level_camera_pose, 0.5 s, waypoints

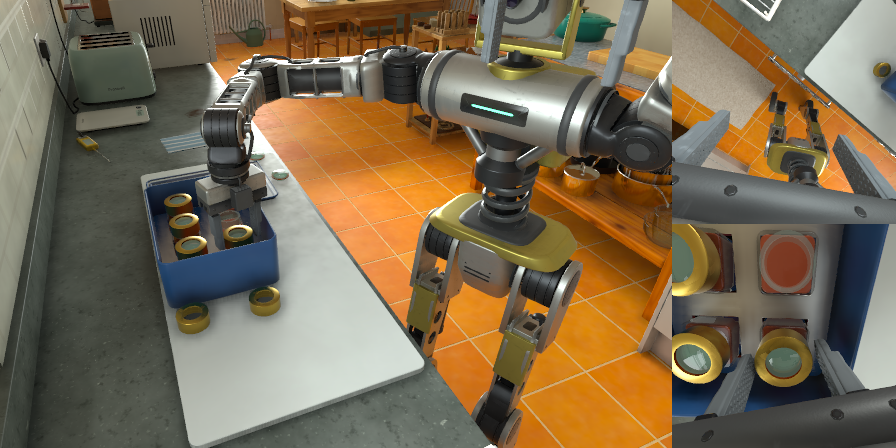R -183 516 758, 0 100 0, 79 0 61, 63. L 206 134 499, 0 100 0, -75 0 67, 110. Base. Camera 615, 0 54 84, 100 1 0
R454629440500600500579500561063 L551534375500600500425500567110 B500500500

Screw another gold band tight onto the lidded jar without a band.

R454629440500600500485500599063
